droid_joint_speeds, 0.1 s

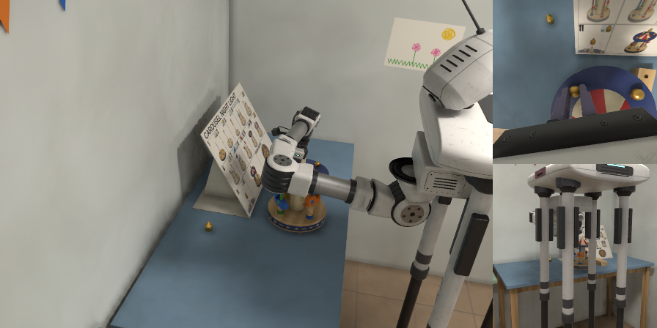R joints -12 99 85 114 96 98 -115, 617 -307 1021, 30 7 -95, 23 -97 0, 19. Torso joints 684. Base. Camera 462 1148 1912, 17 -84 -51, -98 -21 3

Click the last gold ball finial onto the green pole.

[0.00, -0.02, 0.03, 0.01, 0.03, -0.02, -0.01, 1.00, 0.000, 0.000, 0.000, 0.00]
